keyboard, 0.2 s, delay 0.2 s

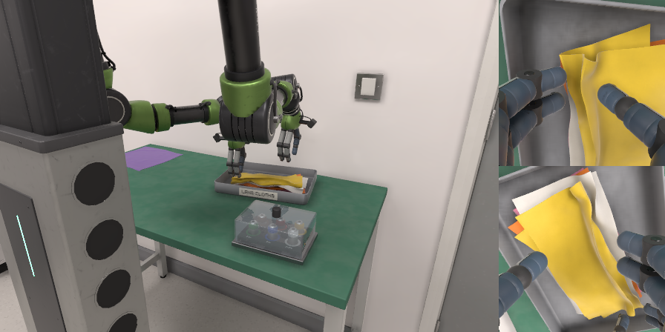R 136 336 1027, 0 100 0, -52 0 -86, 56, tips 0 -37 145, 12 36 147, -12 36 147. L -40 404 1045, 0 100 0, 32 0 95, 25, tips 0 22 146, 12 -21 147, -12 -21 147. Base. Camera 469, 0 35 94, 100 0 0

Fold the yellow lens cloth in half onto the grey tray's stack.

R> x1 L> f9
